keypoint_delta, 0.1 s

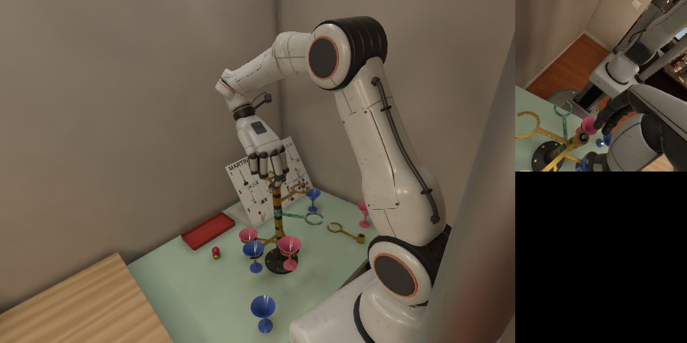R -4 419 722, -4 100 4, 56 6 -83, 42, tips 22 35 176, 33 98 178, 9 98 178, -14 57 94, -30 55 84. Base. Camera 790, -4 48 88, 100 9 0

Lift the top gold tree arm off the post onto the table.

R516494509505500507499499493t500500500m500500500r500500500l500500500 B500500500
